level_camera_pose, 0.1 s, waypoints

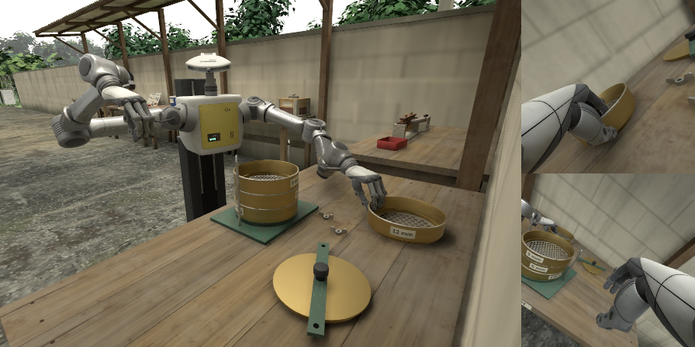R -329 139 757, 20 97 -15, 77 -25 -59, 48, tips 13 19 134, 25 83 135, 6 83 135, -12 83 131. L 350 395 808, 22 89 -40, -44 46 78, 5, tips 17 -40 135, 25 -65 136, 7 -57 136, -12 -57 132. Base. Camera 424, -1 32 95, 100 2 0
R418535439520597485577475441048t500500500i500500500m500500500r500500500 L587599452522589460456546578005t500500500i500500500m500500500r500500500 B500500500

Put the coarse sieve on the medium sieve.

Rr500501500 L587599452522589461457545578000t503474488i498516494m500506496r500505498 B499501499
